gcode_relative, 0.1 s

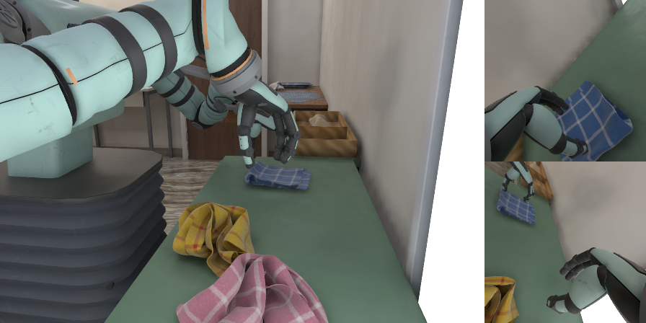R 444 -176 154, 0 0 -100, 75 66 0, 38, tips 12 14 105, 18 65 105, 3 65 106. L 418 167 59, 1 0 -100, -100 4 -1, 56, tips 13 -5 105, 18 -74 106, 3 -74 105. Base. Camera 489 -668 297, -15 95 -29, 99 15 -1

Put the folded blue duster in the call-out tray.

T1 G91 G1 X0.0 Y0.0 Z0.0 A0.0 B0.0 C0.0 S38.2
T2 G91 G1 X5.1 Y0.2 Z0.4 A-0.1 B0.3 C-0.2 S59.7
